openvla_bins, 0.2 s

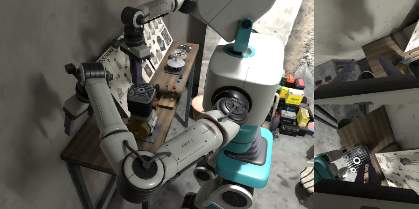R -82 -94 995, 0 76 65, -63 -50 59, 12. L -262 61 845, -36 54 76, 54 -54 64, 93. Base. Camera 824, 0 -76 -65

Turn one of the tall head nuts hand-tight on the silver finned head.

128 128 128 127 191 181 0 128 128 128 128 128 128 185 128 128 128
